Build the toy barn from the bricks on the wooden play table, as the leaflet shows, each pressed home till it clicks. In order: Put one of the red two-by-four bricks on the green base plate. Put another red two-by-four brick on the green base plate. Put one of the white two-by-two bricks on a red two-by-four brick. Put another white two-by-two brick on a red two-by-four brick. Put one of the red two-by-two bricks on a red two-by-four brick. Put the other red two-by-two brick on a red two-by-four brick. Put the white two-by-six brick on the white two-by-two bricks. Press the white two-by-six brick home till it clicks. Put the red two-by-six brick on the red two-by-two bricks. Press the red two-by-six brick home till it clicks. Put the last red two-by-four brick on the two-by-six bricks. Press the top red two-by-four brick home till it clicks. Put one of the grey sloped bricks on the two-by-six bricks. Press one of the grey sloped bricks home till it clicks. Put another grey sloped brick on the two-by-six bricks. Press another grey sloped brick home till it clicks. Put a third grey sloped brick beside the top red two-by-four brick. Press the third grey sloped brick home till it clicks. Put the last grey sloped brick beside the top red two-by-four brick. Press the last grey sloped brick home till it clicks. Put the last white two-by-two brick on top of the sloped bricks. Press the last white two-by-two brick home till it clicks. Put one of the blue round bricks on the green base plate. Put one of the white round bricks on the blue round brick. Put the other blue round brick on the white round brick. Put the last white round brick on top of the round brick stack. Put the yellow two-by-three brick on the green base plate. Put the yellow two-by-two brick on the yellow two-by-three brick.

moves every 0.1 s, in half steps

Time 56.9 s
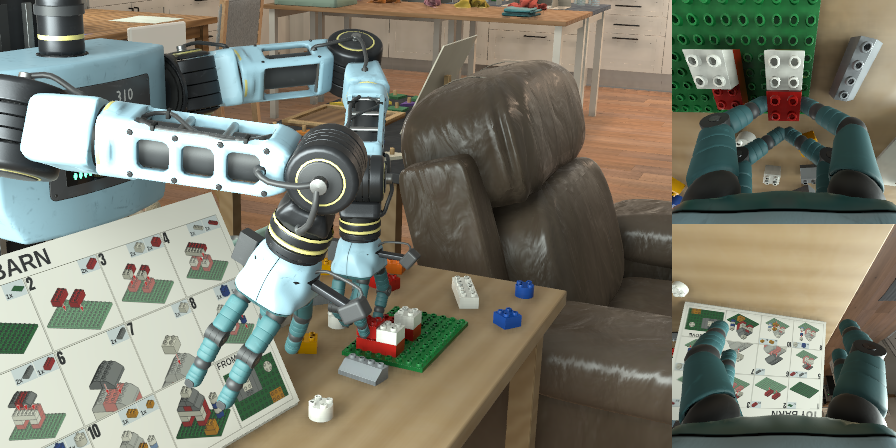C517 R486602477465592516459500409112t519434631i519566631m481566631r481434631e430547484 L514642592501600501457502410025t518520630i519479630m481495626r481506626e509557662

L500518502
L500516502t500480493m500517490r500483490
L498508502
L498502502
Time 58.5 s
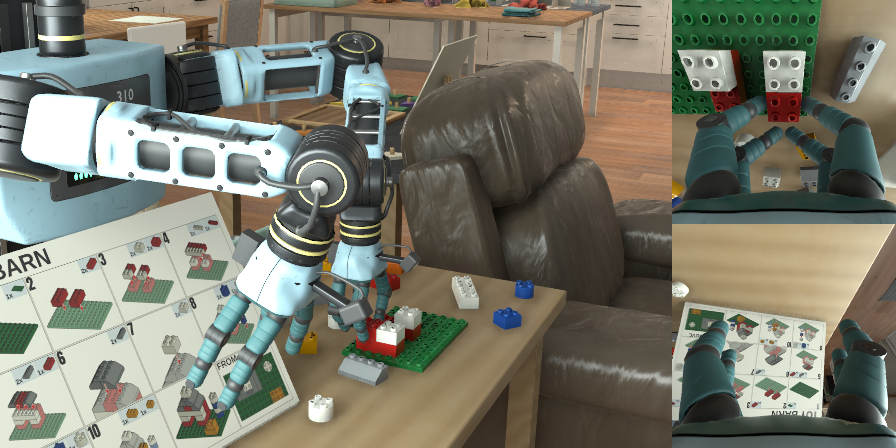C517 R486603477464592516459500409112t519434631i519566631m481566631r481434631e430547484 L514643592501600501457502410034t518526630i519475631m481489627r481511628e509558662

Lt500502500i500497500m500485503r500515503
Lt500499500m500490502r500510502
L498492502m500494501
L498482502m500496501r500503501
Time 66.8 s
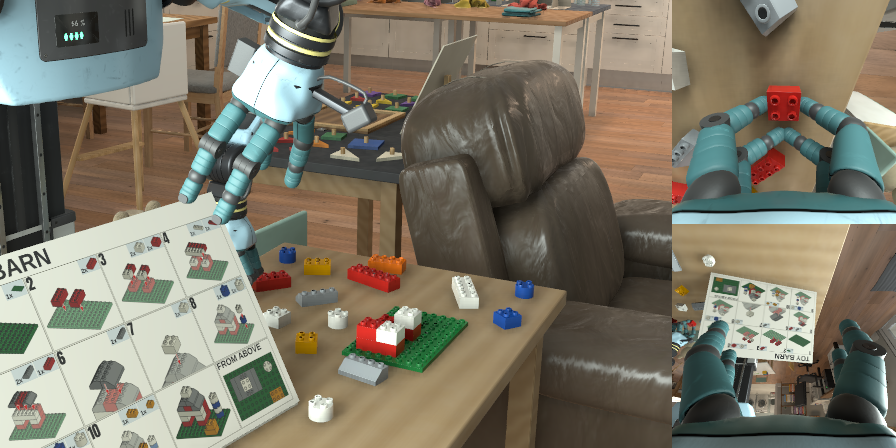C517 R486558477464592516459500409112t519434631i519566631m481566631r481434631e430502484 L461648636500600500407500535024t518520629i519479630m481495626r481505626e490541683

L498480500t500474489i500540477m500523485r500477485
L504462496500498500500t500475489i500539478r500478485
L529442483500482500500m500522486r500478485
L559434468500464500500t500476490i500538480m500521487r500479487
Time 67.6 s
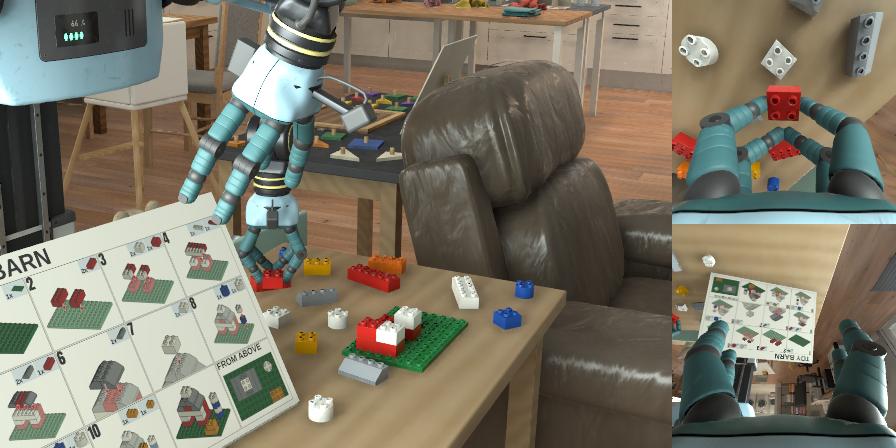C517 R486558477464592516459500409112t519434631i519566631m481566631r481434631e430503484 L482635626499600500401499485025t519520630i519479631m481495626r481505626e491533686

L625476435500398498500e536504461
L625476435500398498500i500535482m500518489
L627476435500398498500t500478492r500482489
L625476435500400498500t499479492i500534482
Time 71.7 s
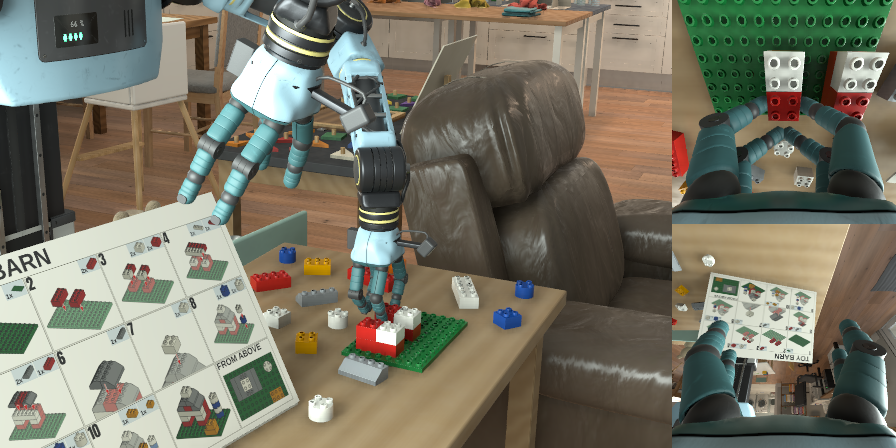C517 R486558477464592517459500409112t519434631i519566631m481566631r481434631e430503484 L521642606500600500457500410025t518520630i519479630m481494627r481505627e503542666

L498500502
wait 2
Lt500490497i500517494m500507496r500492496
Lt500499500i500502500m500501500r500499500
Lt500502500i500498500m500498500r500502500
Lt500504500i500496500m500496500r500504500
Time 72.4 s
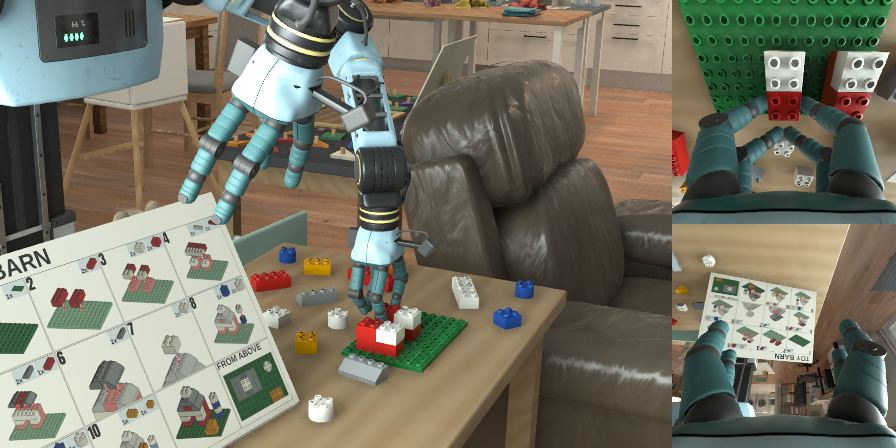C517 R486558477464592516459500409112t519434631i519566631m481566631r481434631e430502484 L521642606500600500457500410028t518522631i519478631m481493627r481507627e503542666

Lt500507500i500492500m500487502r500513502
Lt500508500i500492500m500484503r500516503
Lt500503500i500497500m500485503r500515503
Lm500490502r500511502
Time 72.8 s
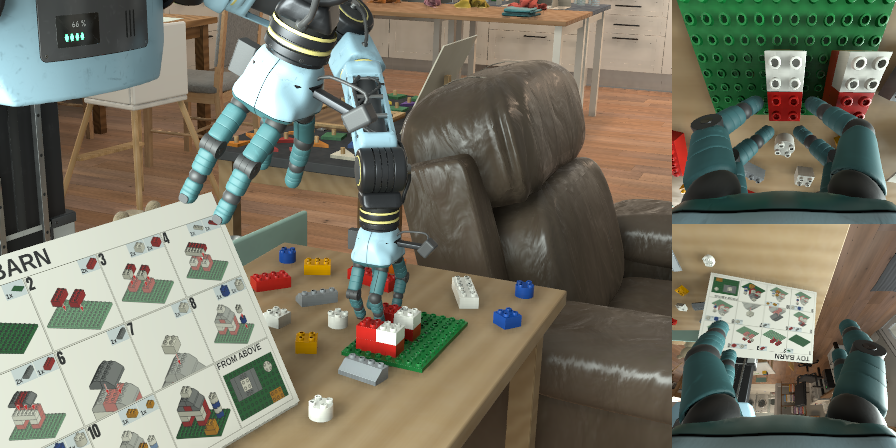C517 R486558477464592516459500409112t519434631i519566631m481566631r481434631e430502484 L521642606500600501457500410043t518530631i519471631m481479630r481521630e503542666

L498490500m500494501
L500476500m500496501r500504501
L504452504500502500500t500504501i500496501m500493501r500507501
L513426513500510500500i500496500
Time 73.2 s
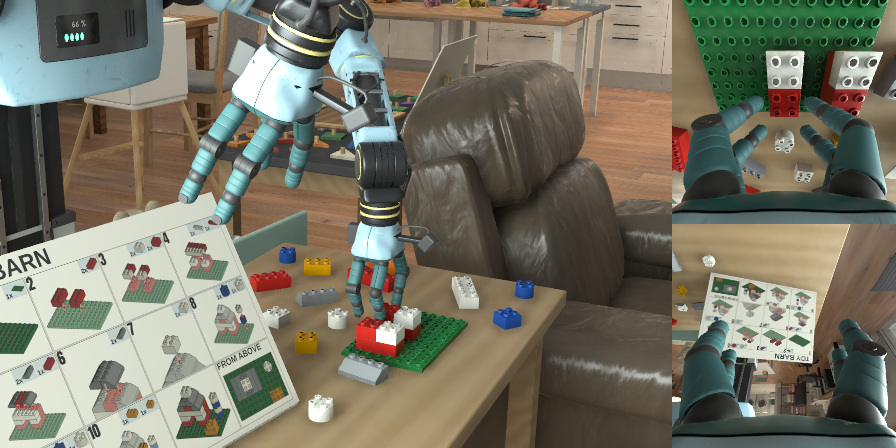C517 R486558477464592516459500409112t519434631i519566631m481566631r481434631e430502484 L521639606500600500456500410042t518529631i519471631m481472631r481528631e503541667

L531416531500528500500i500496500m500495500r500505500
L558428558500552500500
L581454583500574502500
L598482598500586502500
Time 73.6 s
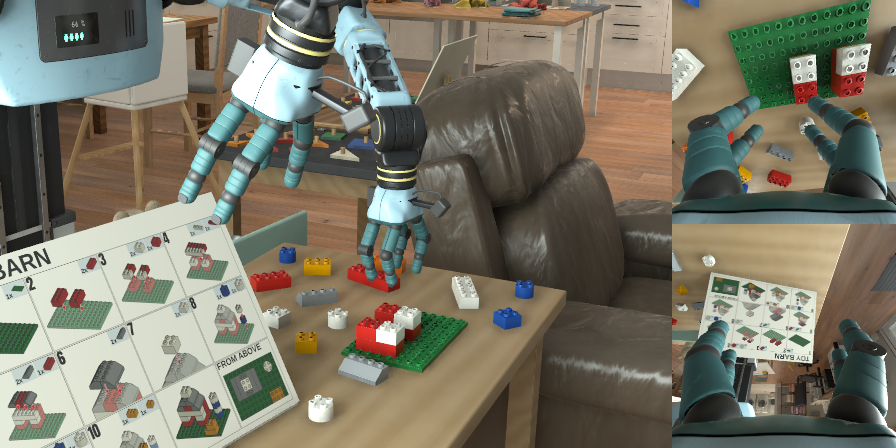C517 R486558477464592517459500409112t519434631i519566631m481566631r481434631e430502484 L529627614500600500436500423049t518533632i519467631m481467631r481533631e501534675

L604500604500590502500e495482514
L604508602500588500500e502488502
L598508600500584500500
L590508590500578498500
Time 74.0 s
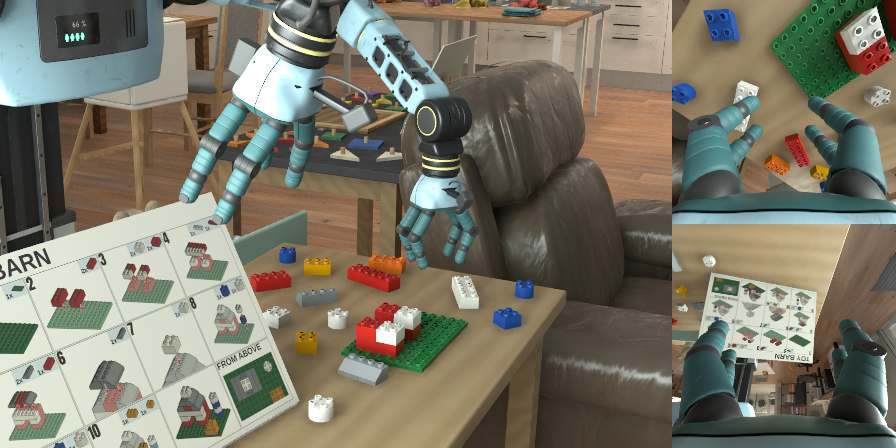C517 R486558477464592516459500409112t519434631i519566631m481566631r481434631e430503484 L546628631499600500407499464049t518533632i519467631m481467631r481533631e500531677

L575510577500564498500
L558520558500546498500
L538526540502528498500
L519528521
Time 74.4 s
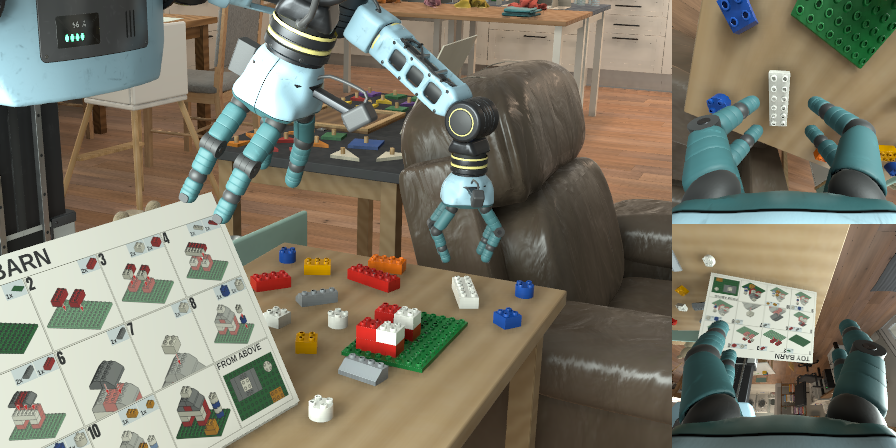C517 R486558477464592516459500409112t519434631i519566631m481566631r481434631e430503484 L558631643499600499400499494049t518533632i519467631m481467631r481533631e501534674

L506522508
L500514504
hold
hold
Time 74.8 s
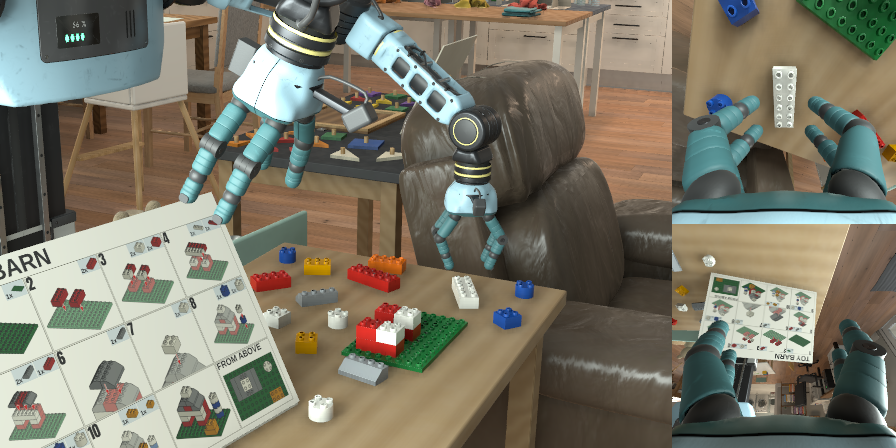C517 R486558477464592516459500409112t519434631i519566631m481566631r481434631e430503484 L559635644499600500400499496049t518533632i519467631m481467631r481533631e502536672

hold
L496510500
L496524500
L496540502
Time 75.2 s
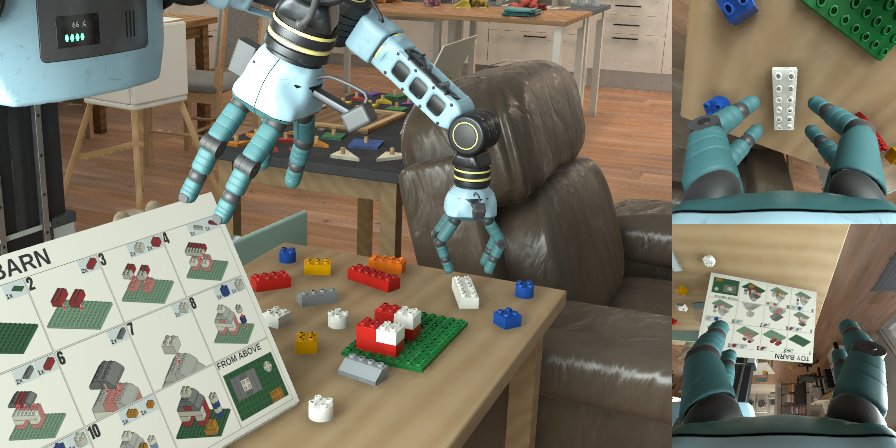C517 R486558477464592516459500409112t519434631i519566631m481566631r481434631e430503484 L559637644500600500400500496049t518533632i519467631m481467631r481533631e502537671

L496550504
L496552502
L496546502t500496499i500504500m500504500r500496500
L498534500t500493499i500509499m500509499r500491499
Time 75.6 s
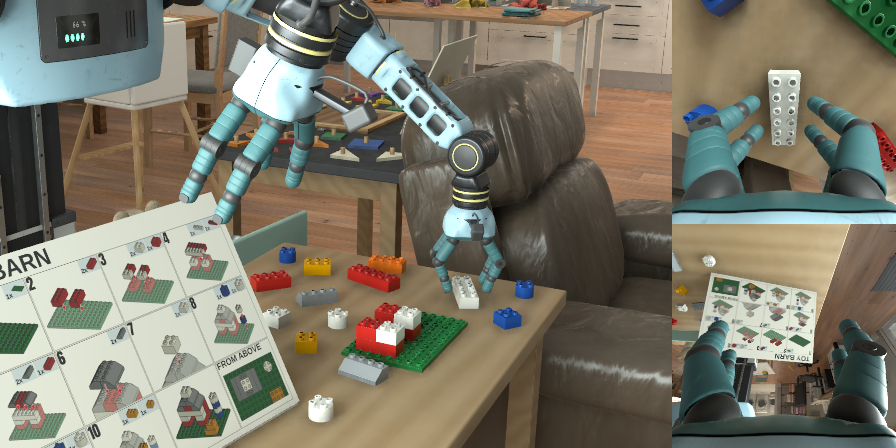C517 R486558477464592516459500409112t519434631i519566631m481566631r481434631e430503484 L559646645499600500400499496046t518531631i519468631m481469631r481531631e503542667

L498524500t500495500i500504500m500504500r500496500
Lt500488500i500512500m500512500r500488500
Lt500496499i500505499m500506499r500494499
Lt500485495i500524492m500524492r500476492
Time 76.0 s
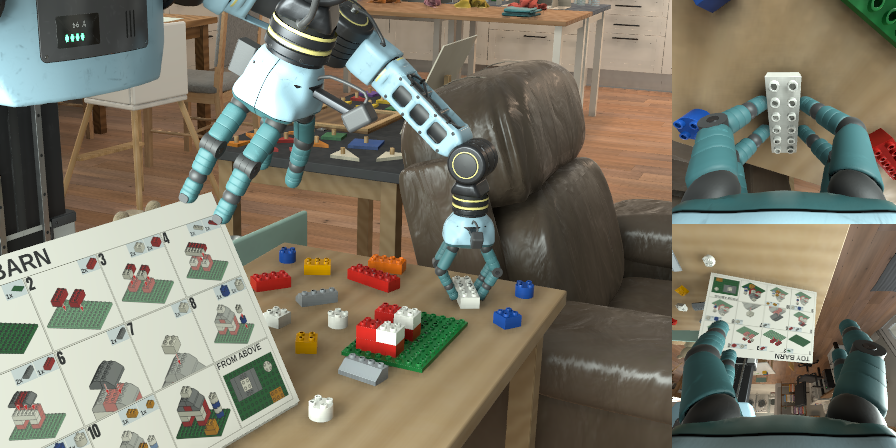C517 R486558477464592516459500409112t519434631i519566631m481566631r481434631e430503484 L559648645500600500400500496029t518522631i519477631m481478631r481522631e503544665

Lt500496499i500505499m500505499r500495499
Lt500484495i500522492m500522491r500477491
Lt500474489i500537481m500537480r500462480
Lt500469484i500544473m500544472r500457472
L496496500
L496480500
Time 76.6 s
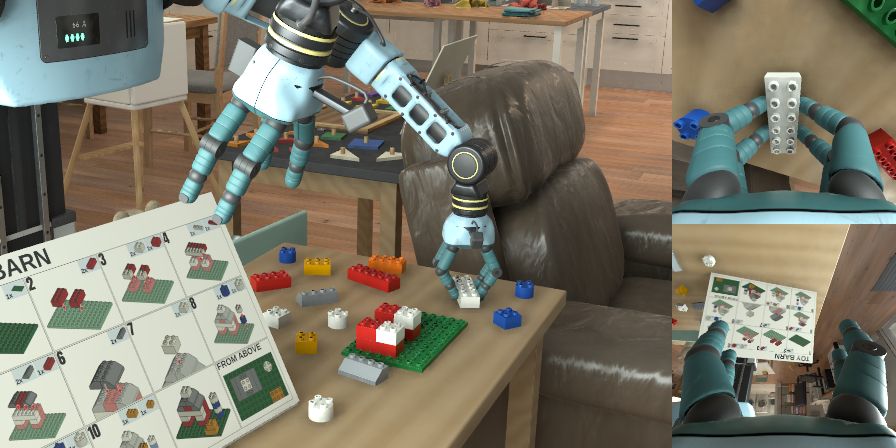C517 R486558477464592516459500409112t519434631i519566631m481566631r481434631e430503484 L559648644500600500400500496024t518519630i519479630m481479630r481520630e503544665

L494460494500502500500t501471485i500543472r500458473
L481440469500508500500
L461430438500514500500
L440436403500526500500e503460520
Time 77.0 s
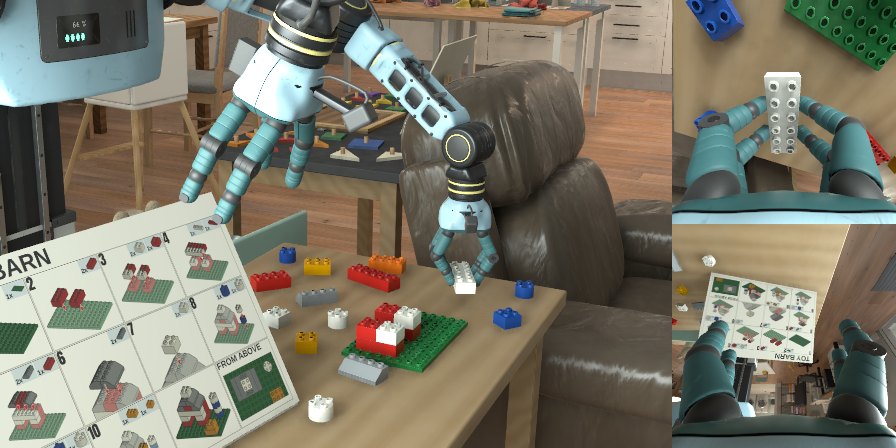C517 R486558477464592516459500409112t519434631i519566631m481566631r481434631e430503484 L556640640500600500400500499024t519519630i519479630m481479630r481520630e502539670

L425450379498534500500e508472502
L416462362498540502500
L412468356500542502500
L412468356500542502500
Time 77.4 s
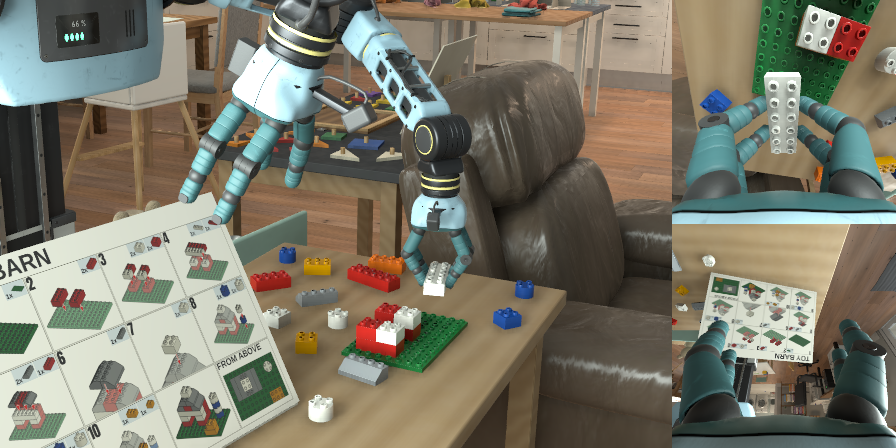C517 R486558477464592516459500409112t519434631i519566631m481566631r481434631e430502484 L542632616500600500403500523024t519519630i519479630m481479630r481520630e504535669

L414470362500542502500
L423476377500534502500e525508439
L434488397500526502500
L455510432500516500500
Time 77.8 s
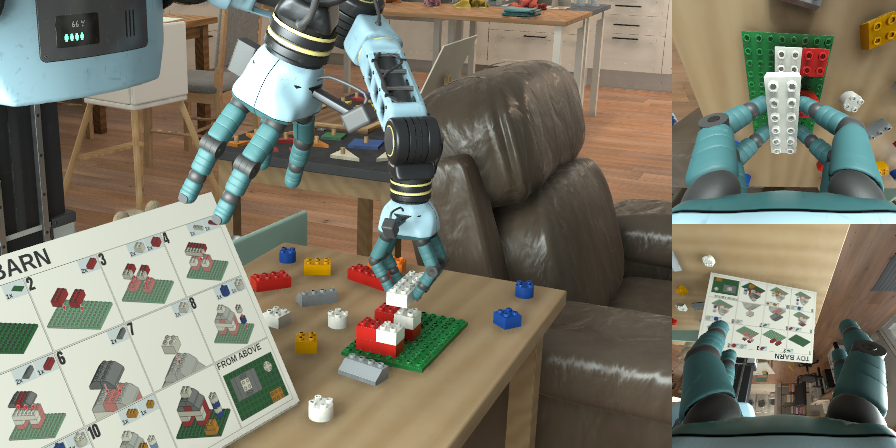C517 R486558477464592516459500409112t519434631i519566631m481566631r481434631e430502484 L530629596500600501409500541024t519519630i519479630m481479630r481520630e507537661

L476526463
L489530486
L496522496498500500500
hold
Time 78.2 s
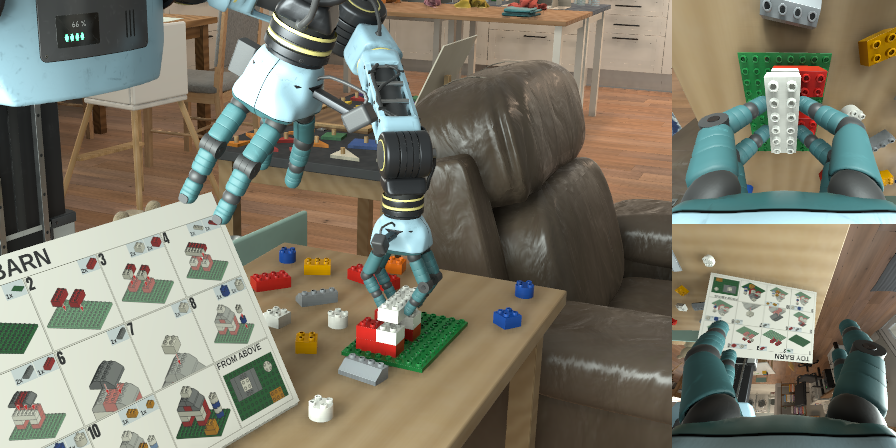C517 R486558477464592516459500409112t519434631i519566631m481566631r481434631e430502484 L528633593500600501410500543024t519519630i519479630m481479630r481520630e508539656

hold
hold
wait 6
L496500504500502500500
L496502504500504500500
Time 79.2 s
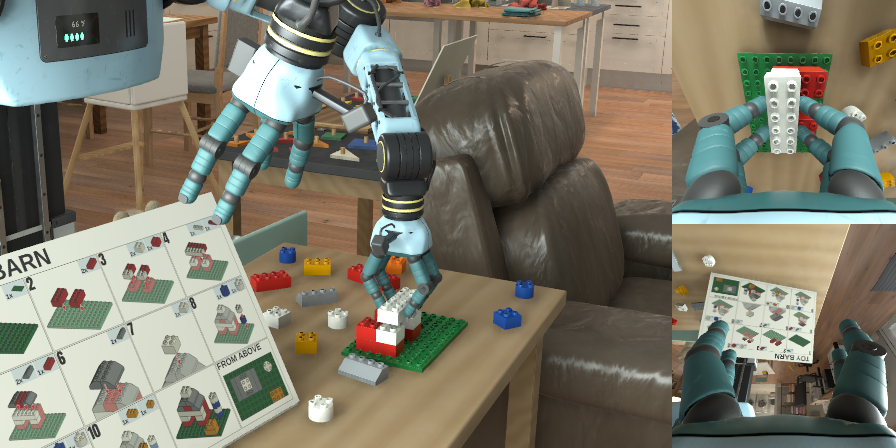C517 R486558477464592516459500409112t519434631i519566631m481566631r481434631e430502484 L528634593500600500410500543024t519519630i519479630m481479630r481520630e508540656

L496504504
L498506502
L498506502
L498506500
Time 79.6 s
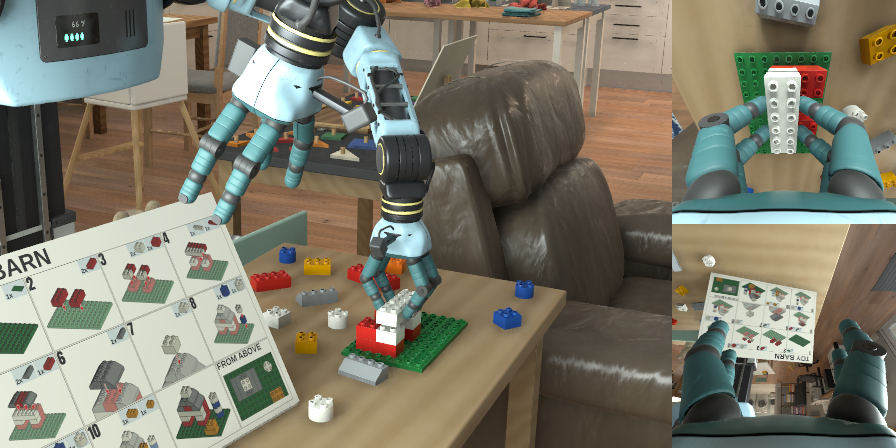C517 R486558477464592516459500409112t519434631i519566631m481566631r481434631e430502484 L528635594500600500410500545024t519519630i519479630m481479630r481520630e508540656

L498506500
L498506500
L498506502
L498508502
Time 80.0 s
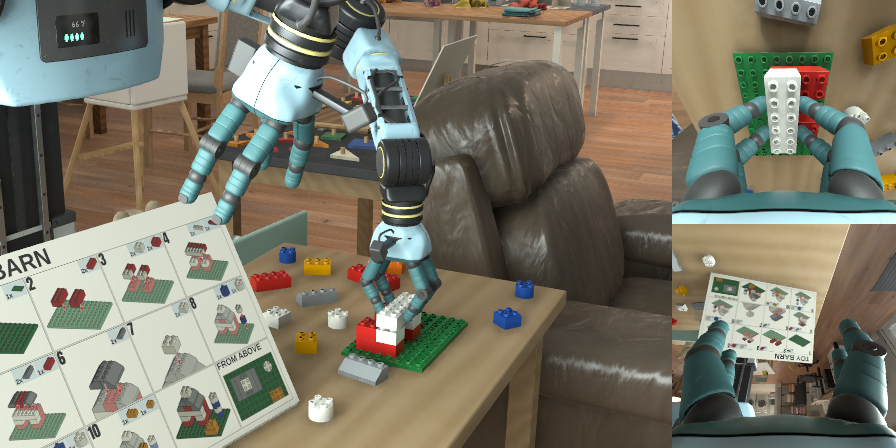C517 R486558477464592516459500409112t519434631i519566631m481566631r481434631e430502484 L528636594500600500410500545024t519519630i519479630m481479630r481520630e508541656

L498510502t499472486i501543472m501543472r501458473
L498512502
L498508502
L498504502500500500500
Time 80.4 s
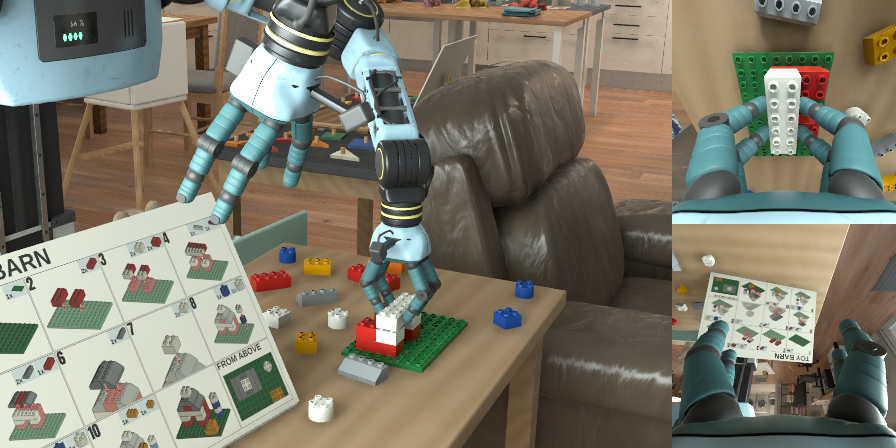C517 R485558477465592516459501409112t519434631i519566631m481566631r481434631e430502484 L528636594500600500410500544024t518519630i519479630m481479630r481520630e508541655

hold
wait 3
Lt500485494i501525489m501525489r501476489
Lt500501500i500501500m500501500r500501500
Lt500502500i500498500m500498500r500502500
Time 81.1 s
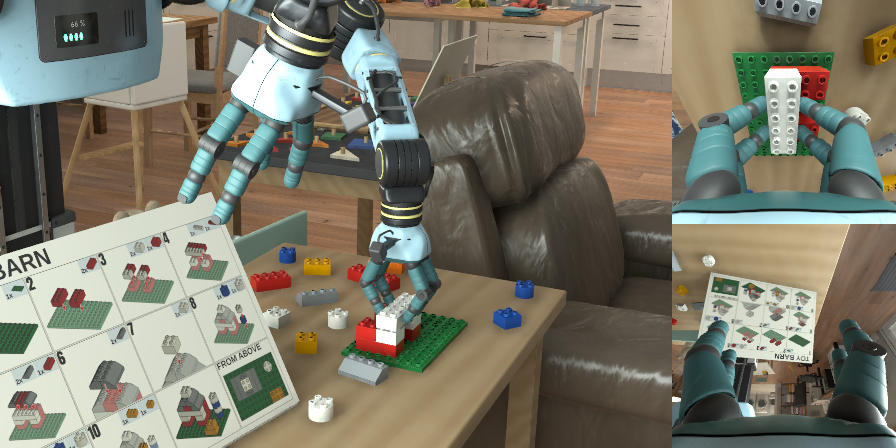C517 R486558477464592516459500409112t519434631i519566631m481566631r481434631e430503484 L528636593500600500410500544025t518520630i519478630m481479630r481520630e508541655

Lt500504500i500496500m500496500r500504500
Lt500503500i500496500m500496500r500503500
Lr500503500
Lt500502500i500499500
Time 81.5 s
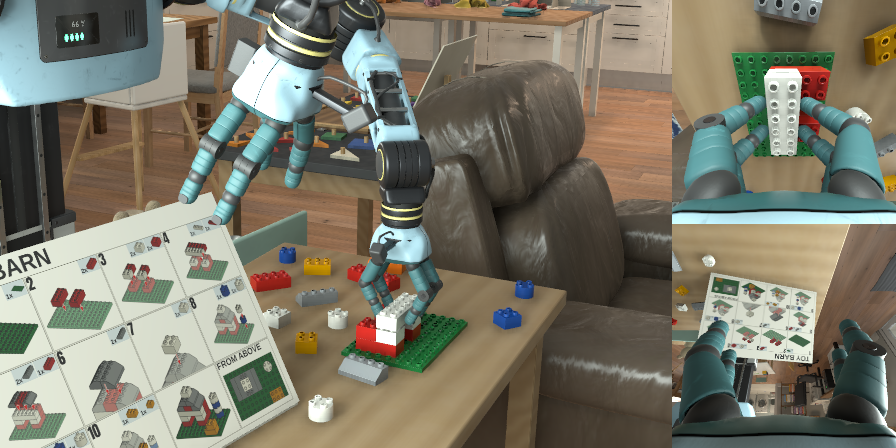C517 R486558477464592516459500409112t519434631i519566631m481566631r481434631e430502484 L528637594500600500410500545034t518524630i519473630m481474631r481524630e508541655

Lt500502500r500503500
L498486502t500502500
L498458500
L498446500t500501501r500502501
L498460500t500502501i500499500m500499500
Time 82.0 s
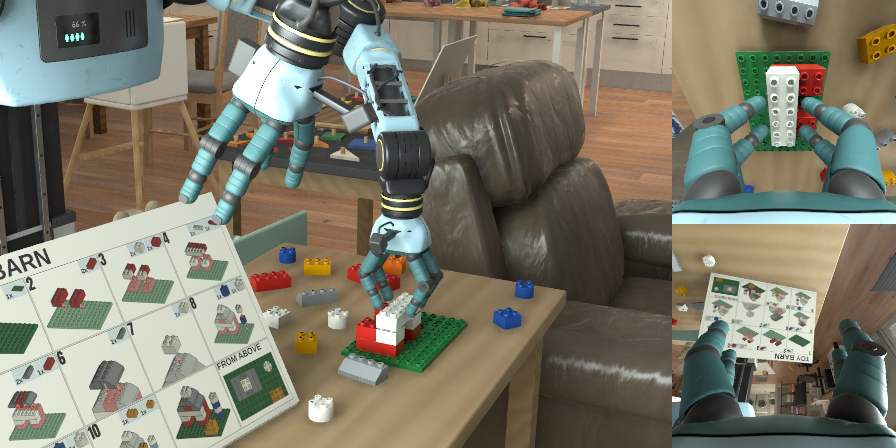C517 R486558477464592516459500409112t519434631i519566631m481566631r481434631e430502484 L528632594500600500410500545036t518526630i519474630m481474631r481526630e508539657

L498482500500498500500t501500501i500503500m500503500r500498500
Lt501493498i500512497m500512497r500488497
L500500498500496500500t500497500i500504500m500504500r500495500
Lt500491498i500513497m500513497r500487497
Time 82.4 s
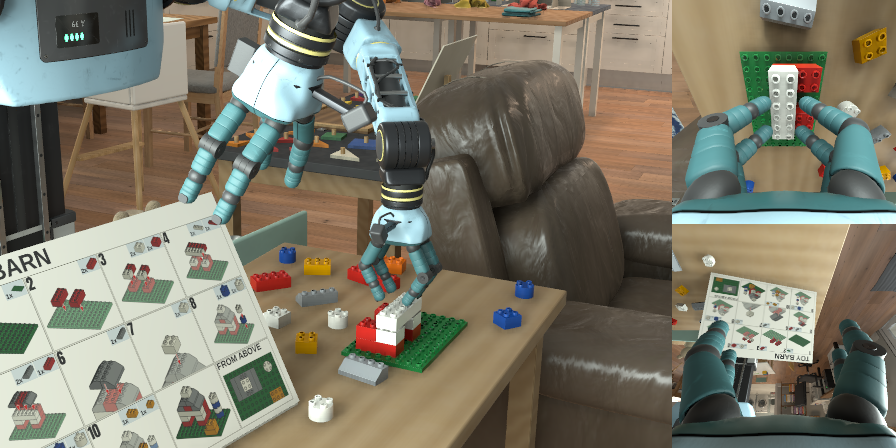C517 R486558477464592516459500409112t519434631i519566631m481566631r481434631e430502484 L528630594500600500410500544026t519522630i519480629m481480629r481520629e508538658

L498500500t500503502i500495502m500495502r500505502
hold
Lt500498501i500501502m500501502r500499502
Li500503501m500504501r500496501
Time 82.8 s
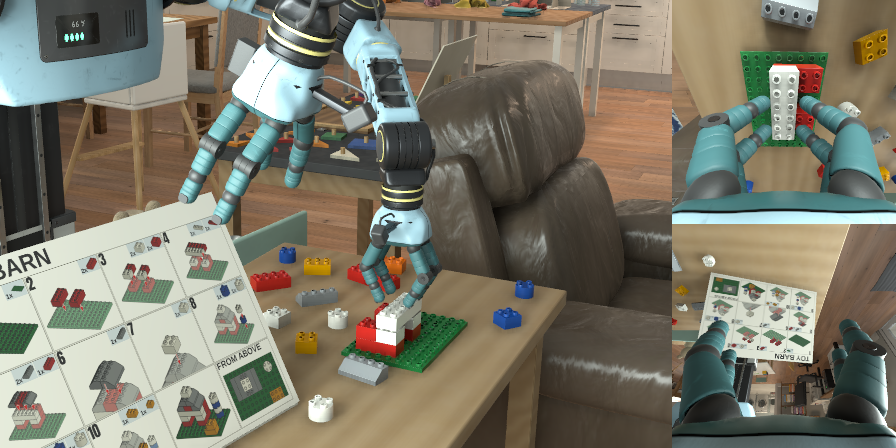C517 R486558477464592516459500409112t519434631i519566631m481566631r481434631e430502484 L528630593500600500410500543028t519523631i519478631m481478631r481522631e508538658

Lt500494500i500505500m500505500r500495500
Lt500495500i500505500m500505500r500494500
Lt500495500i500505500m500506500r500494500
Lt500495500i500505500
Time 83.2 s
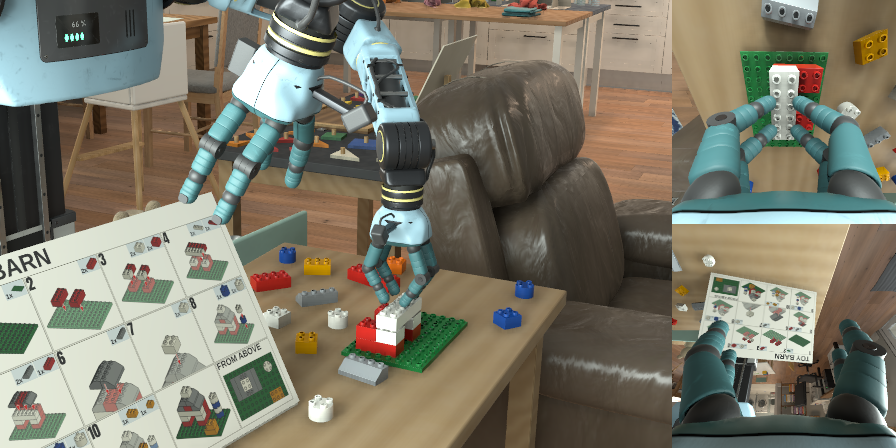C517 R486558477464592516459500409112t519434631i519566631m481566631r481434631e430502484 L528630593500600500410500543014t519515631i519485631m481485631r481515631e508538658

Lt500495500i500505500m500505500r500495500
Lt500497499i500505498m500505498r500495498
Lt500490496i500515493m500516493r500484493
Lt500496499i500506498m500506498r500494498
